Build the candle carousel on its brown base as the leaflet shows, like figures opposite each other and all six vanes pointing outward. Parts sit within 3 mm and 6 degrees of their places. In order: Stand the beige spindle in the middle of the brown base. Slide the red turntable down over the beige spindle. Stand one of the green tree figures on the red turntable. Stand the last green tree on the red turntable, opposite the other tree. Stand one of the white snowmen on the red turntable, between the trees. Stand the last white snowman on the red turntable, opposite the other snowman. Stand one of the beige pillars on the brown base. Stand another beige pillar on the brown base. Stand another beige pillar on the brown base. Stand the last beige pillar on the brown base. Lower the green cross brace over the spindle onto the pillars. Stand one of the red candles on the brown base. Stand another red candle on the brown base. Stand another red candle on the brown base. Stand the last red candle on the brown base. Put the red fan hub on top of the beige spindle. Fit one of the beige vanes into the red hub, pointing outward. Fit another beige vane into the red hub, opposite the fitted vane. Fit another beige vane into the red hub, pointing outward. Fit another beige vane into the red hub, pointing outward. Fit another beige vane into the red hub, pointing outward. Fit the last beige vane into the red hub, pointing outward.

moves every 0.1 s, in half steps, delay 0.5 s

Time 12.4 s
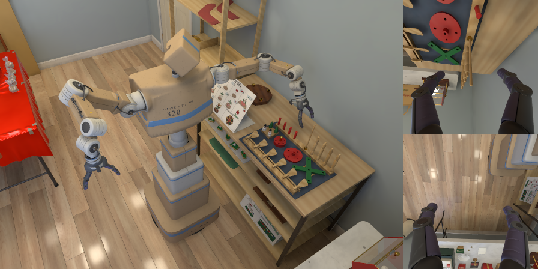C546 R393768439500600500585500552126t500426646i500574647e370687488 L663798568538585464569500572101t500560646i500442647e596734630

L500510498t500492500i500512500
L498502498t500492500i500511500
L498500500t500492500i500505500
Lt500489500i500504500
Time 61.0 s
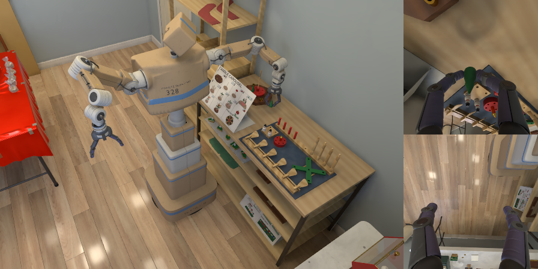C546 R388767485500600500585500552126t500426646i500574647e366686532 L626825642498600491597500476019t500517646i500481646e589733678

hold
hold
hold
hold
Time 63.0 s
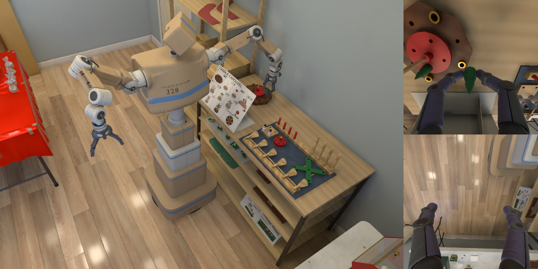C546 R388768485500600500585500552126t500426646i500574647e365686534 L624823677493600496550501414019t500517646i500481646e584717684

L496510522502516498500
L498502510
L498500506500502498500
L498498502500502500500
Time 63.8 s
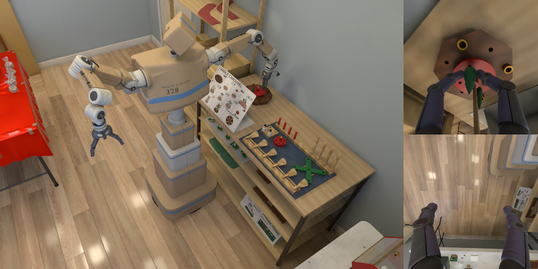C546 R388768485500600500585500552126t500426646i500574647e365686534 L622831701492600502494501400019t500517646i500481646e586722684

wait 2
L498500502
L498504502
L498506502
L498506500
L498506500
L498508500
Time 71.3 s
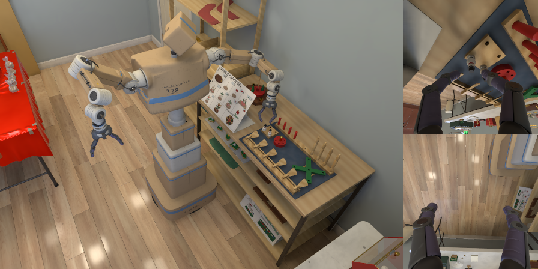C546 R388768485500600500585500552126t500426646i500574647e365686534 L612830604492594467597500476039t500528646i500472647e590752672

Lt500495500i500505500
L498500500t500495500i500505500
Lt500495500i500505500
Lt500495500i500505500
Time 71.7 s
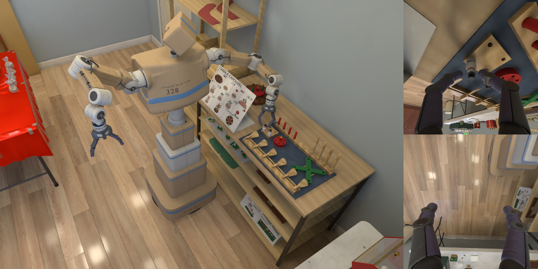C546 R388768485500600500585500552126t500426646i500574647e365686534 L611837602491594467597500476028t500522646i500477647e590757669

Lt500499500i500501500
Lt500494497i500510496
Lt500488495i500519492
Lt500484492i500524488
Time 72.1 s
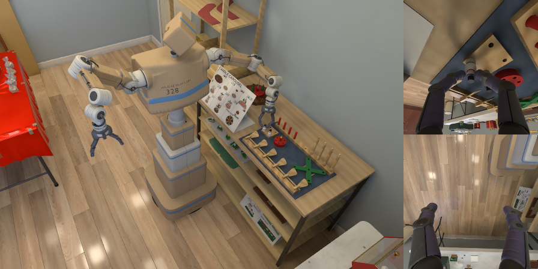C546 R388768485500600500585500552126t500426646i500574647e365686534 L611838601492594467597500476016t500516646i500483647e590759668

L498496502t500485493i500522489
L498492502t500484493i500522490
L498486502t500486494i500519492
L498474500t500492497i500512495
L498460502t500495498i500509496
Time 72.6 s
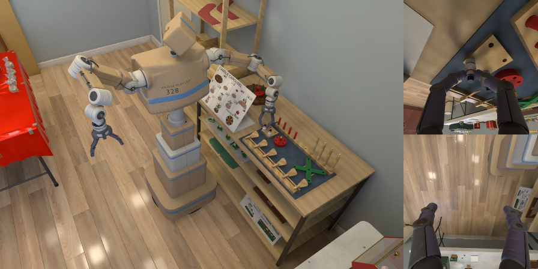C546 R388768485500600500585500552126t500426646i500574647e365686534 L611838601492594467597500476012t500514646i500486646e590759668

L500452514t500502503i500497504
L500466518
Lt500500502i500499503
Lt500497501i500503501
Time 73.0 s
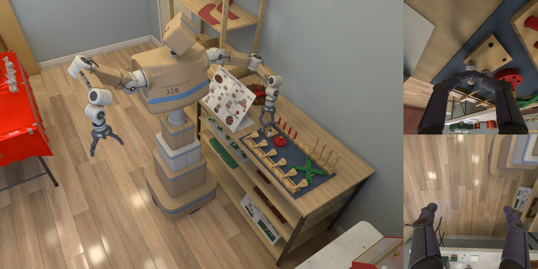C546 R388768485500600500585500552126t500426646i500574647e365686534 L611837602492594467597500476000t500506643i500495642e590758668

Lt500498500i500502500
L498496502t500504501i500496501
Lt500520502i500479502
Lt500532501i500465500
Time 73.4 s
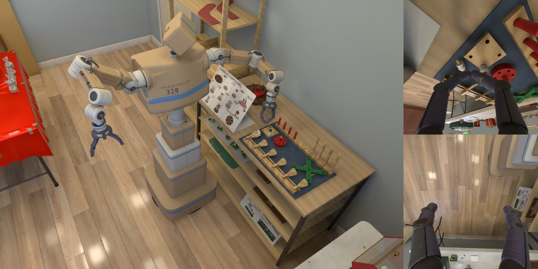C546 R388768485500600500585500552126t500426646i500574647e365686534 L612829603492594467597500476000t500509645i500493646e590753671

Lt500533499i500466499
Lt500522498
hold
hold
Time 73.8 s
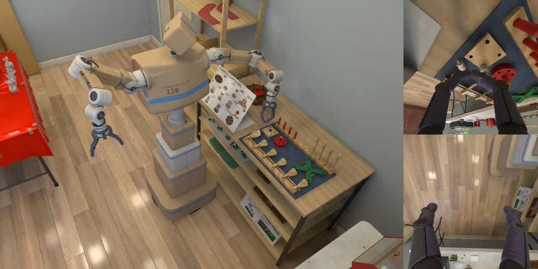C546 R388768485500600500585500552126t500426646i500574647e365686534 L611829603492594467597500476000t500508646i500492647e590753671

hold
hold
L498496502
hold
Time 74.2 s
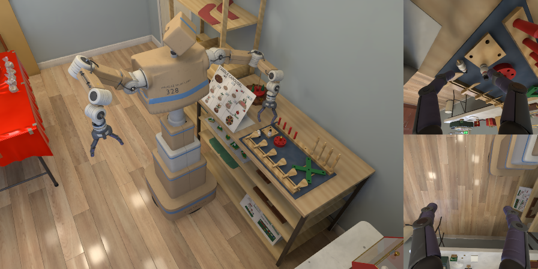C546 R388768485500600500585500552126t500426646i500574647e365686534 L611829604492594467597500476069t500544647i500458648e590753671

L498494502
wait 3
B501500500
B505498500
B512496500
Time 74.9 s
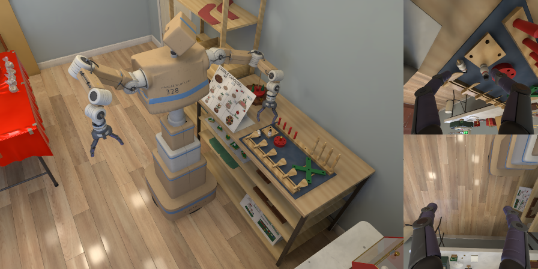C546 R388768485500600500585500552126t500426646i500574647e365686534 L611829604492594467597500476076t500547646i500454647e590753671

L498498498 B520493500
B527491500
B533489500
B539487501
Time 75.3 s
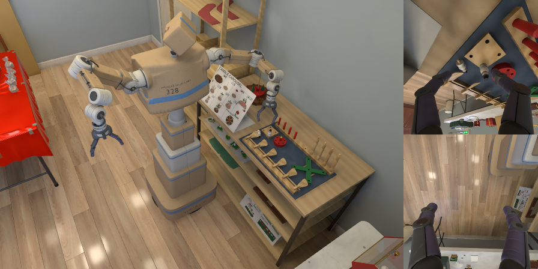C546 R388768485500600500585500552126t500426646i500574647e365686534 L612829603492594467597500476076t500547646i500454647e591752671

B544485501
B548483500
B548483500
B550483501
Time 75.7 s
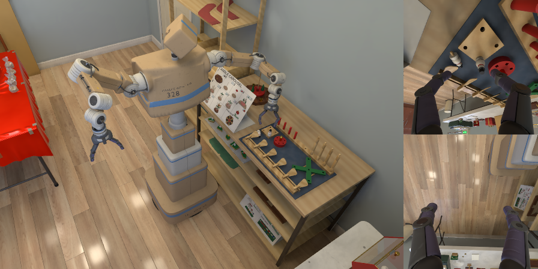C546 R390768476500600500585500552126t500426646i500574647e367686526 L614829594492594467597500476076t500547646i500454647e592753663

B548484501
B546485500
B543485500
B539487500
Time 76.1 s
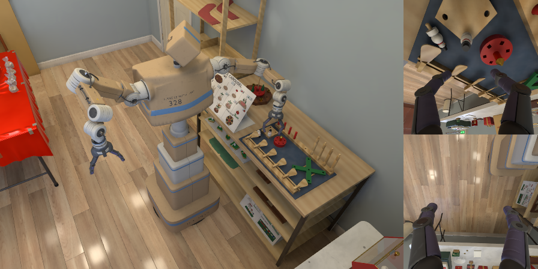C546 R395768457500600500585500552126t500426646i500574647e371686509 L618829575492594467597500476076t500547646i500454647e596753646

B533489501
B526491500
B519493500
B511496500
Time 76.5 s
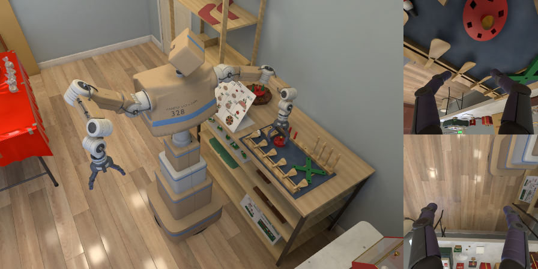C546 R400768437500600500585500552126t500426646i500574647e376686488 L622829556492594467597500476076t500547646i500454647e601752626

hold
hold
hold
hold
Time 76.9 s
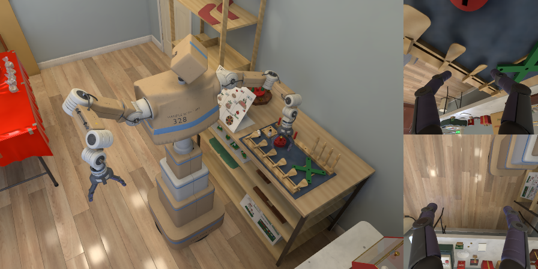C546 R402768423500600500585500552126t500426646i500574647e379686474 L625829542492594467597500476076t500547646i500454647e604752612

hold
hold
hold
hold
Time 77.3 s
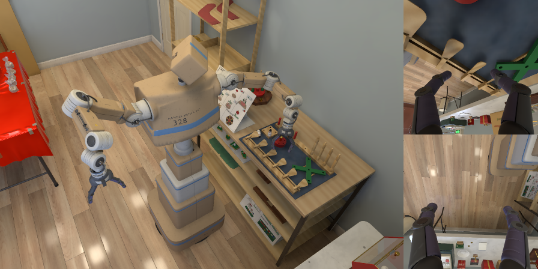C546 R403768422500600500585500552126t500426646i500574647e379686471 L626829541492594467597500476076t500547646i500454647e604752609

L494494510502506500500
L488490522504516498500
L480486540510530498500e504468508
L472484556514544496500e502458514
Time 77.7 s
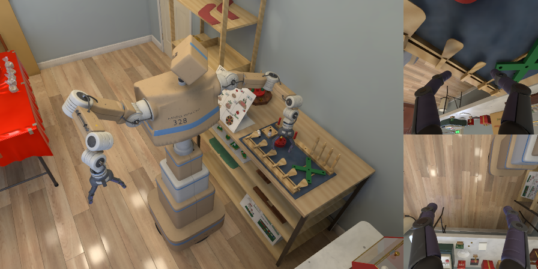C546 R403768422500600501585500552126t500426646i500574647e380686471 L626829541492594467597500476076t500547646i500454647e604753609

L466484570516554494500e502456516
L458490582518562494500
L456496588518566492500
L456504588516568492500
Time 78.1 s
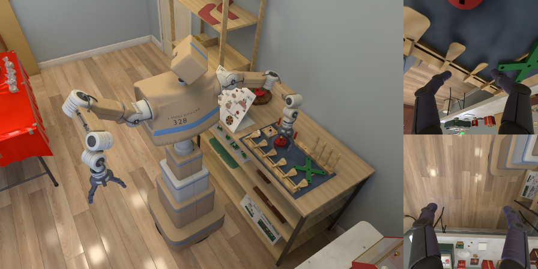C546 R403768422500600500585500552126t500426646i500574647e380686471 L624828544490595470595500469076t500547646i500454647e604751609

L456510584516566490500
L454518588514568490500
L456524586512566490500
L458530582510564490500
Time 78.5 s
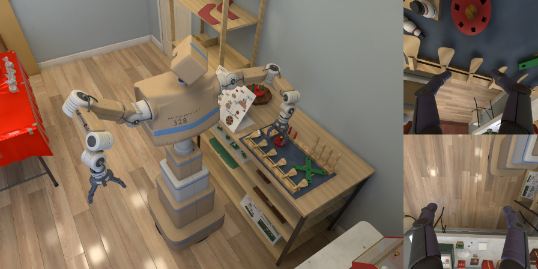C546 R403768422500600500585500553126t500426646i500574647e380686471 L617826559486598486576502435076t500547646i500454647e605742613

L462530570506554490500
L470526556504542492500
L482518538502528496500
L490510522502514498500
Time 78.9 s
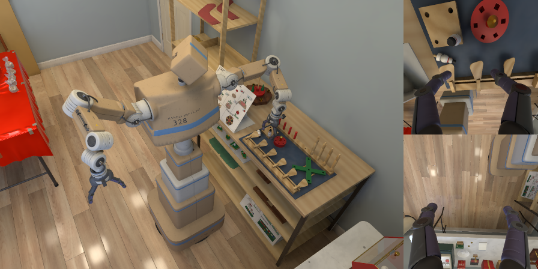C546 R403768422500600500585500552126t500426646i500574647e380686471 L609829577490600502538506408076t500547646i500454647e603731618

L494504510500506498500
hold
L498500502500502500500
L498498502
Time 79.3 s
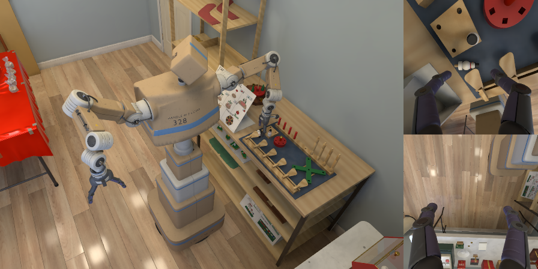C546 R403768422500600500585500552126t500426646i500574647e380686471 L602835590499600509504509400077t500547646i500454647e601724619

hold
hold
hold
hold
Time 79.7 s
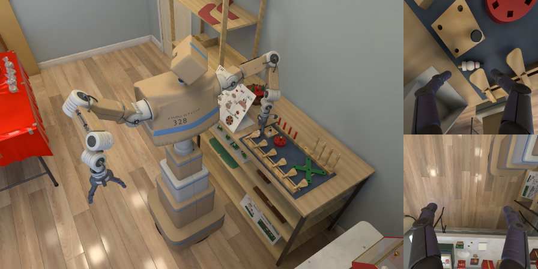C546 R403768422500600500585500552126t500426646i500574647e380686471 L601837592500600509499509400077t500547646i500454647e601723619

hold
L500498500
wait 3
L498506502498498500500
L498514504
L498524506498496500500
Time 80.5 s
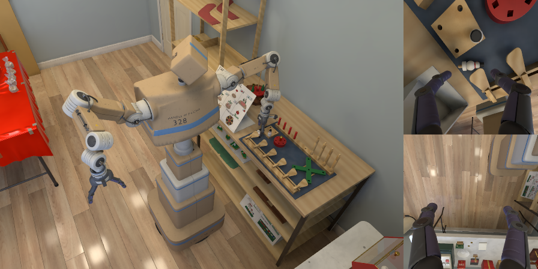C546 R403768422500600500585500552126t500426646i500574647e380686471 L602837592500600509499509400077t500547646i500454647e601724619

L498530504
L498536504500496500500
L498534504
L498524504
L498514504
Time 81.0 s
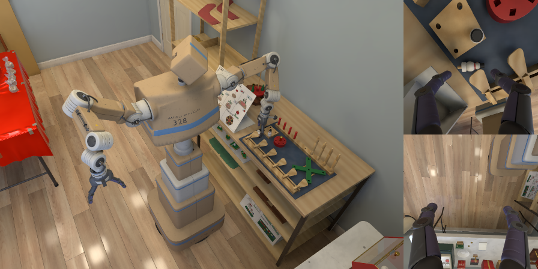C546 R403768422500600500585500552126t500426646i500574647e380686471 L601839592499600508500508400077t500547646i500454647e601725619

hold
hold
hold
hold
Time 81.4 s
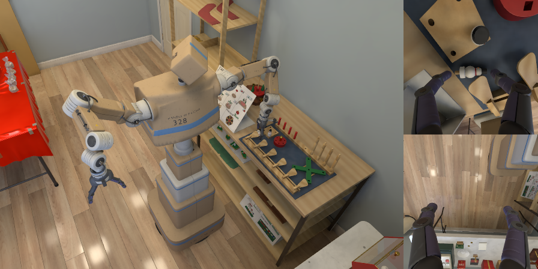C546 R403768422500600500585500552126t500426646i500574647e380686471 L601846592499600508502508400077t500547646i500454647e602731619

hold
hold
Lt500495500i500504500
hold
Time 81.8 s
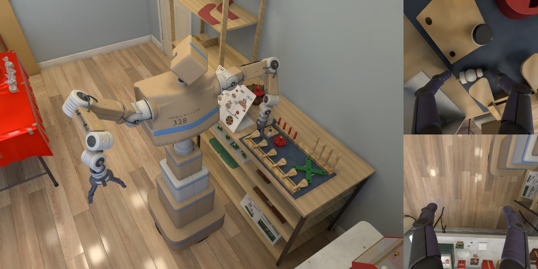C546 R403768422500600500585500552126t500426646i500574647e380686471 L601847593499600508502508400077t500547646i500454647e602732619

Li500504500
Lt500496500i500505500
Lt500496500i500505500
Lt500495500i500505500
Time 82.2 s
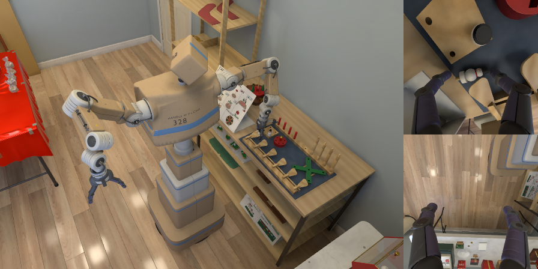C546 R403768422500600500585500552126t500426646i500574647e380686471 L601847593499600508502508400076t500547646i500454647e602732619

Lt500495500i500505500
Lt500495500i500505500
Lt500495500i500505500
Lt500495500i500505500
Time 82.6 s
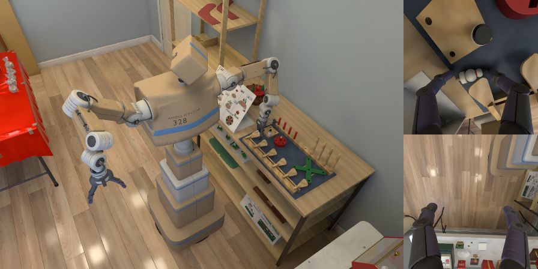C546 R403768422500600500585500552126t500426646i500574647e380686471 L601847593499600508502508400067t500542646i500459647e602732619

Lt500499500i500501500
Lt500495499i500508498
Lt500490498i500516496
Lt500485497i500521495
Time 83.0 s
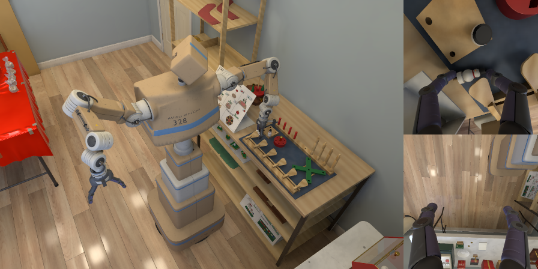C546 R403768422500600500585500552126t500426646i500574647e380686471 L601847593499600508502508400056t500537646i500465647e602732619

hold
Lt500485497i500521495
hold
hold
L502494502
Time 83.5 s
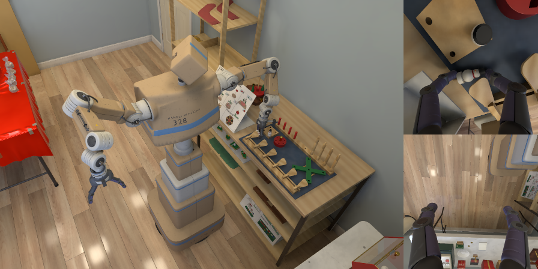C546 R403768422500600500585500552126t500426646i500574647e380686471 L601847593499600508502508400052t500536646i500467646e602732619

L504488504
L508474506
L510460508
L512438510
L510426512
L510434516500504500500
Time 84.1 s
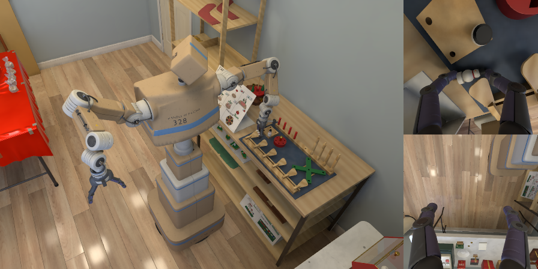C546 R403768422500600500585500552126t500426646i500574647e380686471 L601847593499600508502508400051t500535646i500467646e602732619

L512456522498506500500
L520492538498512500500
L528524556500516500500
L540538578500524500500
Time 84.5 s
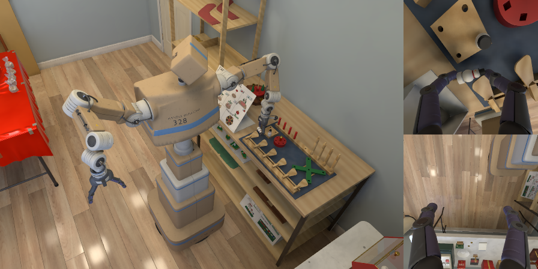C546 R403768422500600500585500552126t500426646i500574647e380686471 L604840594499600508502508400051t500535646i500467646e601724619

L548534592500528500500
L554522606500532500500
L554512610500534498500
L558510612500536498500
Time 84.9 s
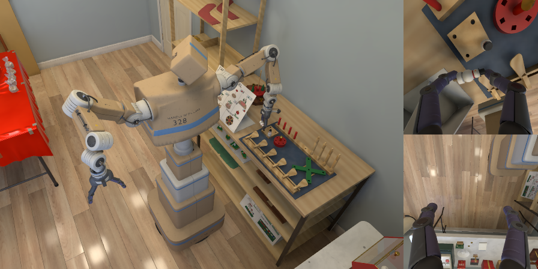C546 R403768422500600500585500552126t500426646i500574647e380686471 L607831599500600507498507400051t500535646i500467646e598713620

L556514608500536498500
L554520606502534498500
L550524602502532498500
L542526584502526498500
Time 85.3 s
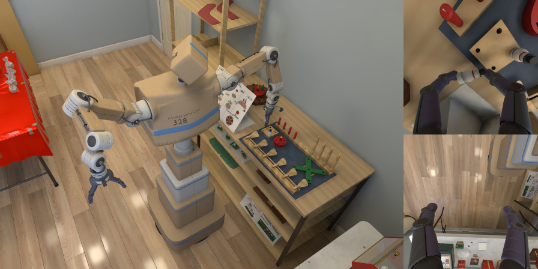C546 R403768422500600500585500552126t500426646i500574647e380686471 L616838616500600508479508402051t500535646i500467646e598716620

L532524564500520498500
L518516540500512498500
L508508520502506498500
L502502508
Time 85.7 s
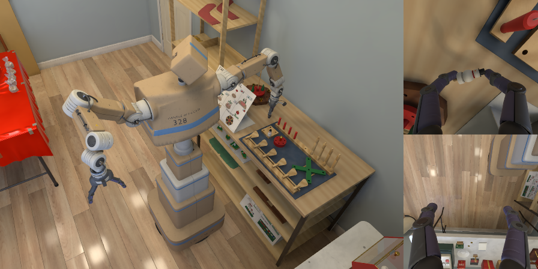C546 R403768422500600500585500552126t500426646i500574647e380686471 L628842639503600507455508411051t500535646i500467646e600722621

L500500504
L498498504500500498500
L498498502
hold
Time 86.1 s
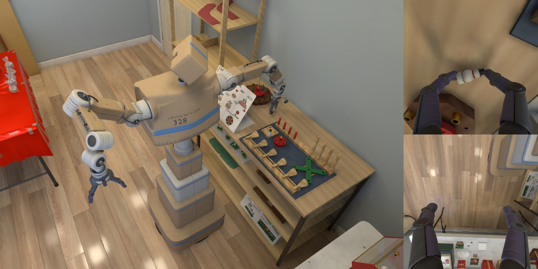C546 R403768422500600500585500552126t500426646i500574647e380686471 L636847652504600507442507419051t500535646i500467646e600735622

hold
hold
L498500500
L498504500502500500500
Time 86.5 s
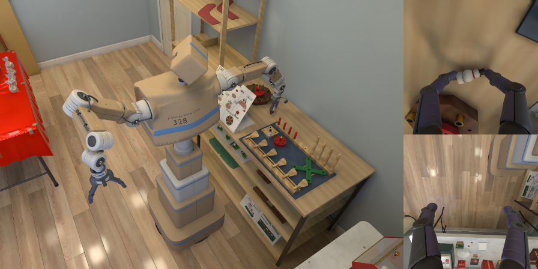C546 R403768422500600500585500552126t500426646i500574647e380686471 L636847654504600507442509419051t500535646i500467646e600736622

L498508500504500502500
L498508500504500502500
L498506502504500500500
L498496500500500500500
L498496500500500500500
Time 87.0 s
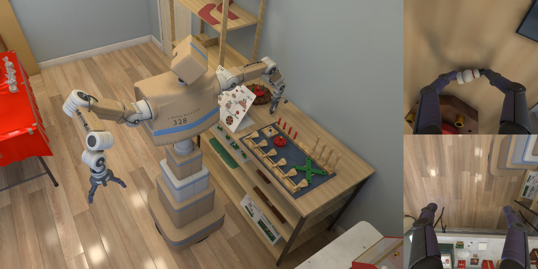C546 R403768422500600500585500552126t500426646i500574647e380686471 L636848654505600508442509419051t500535646i500467646e600737622

L500498502
hold
hold
hold
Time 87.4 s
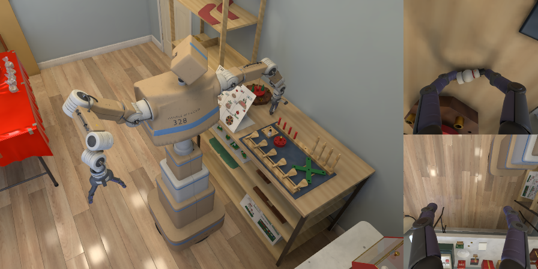C546 R403768422500600500585500552126t500426646i500574647e380686471 L636849653504599510441510420050t500535646i500467646e600738622

Lt500486497i500520496
Lt500493499i500509499
L498498502502500500500t500501500i500500501
Lt500503500i500498500
Lt500505500i500496499
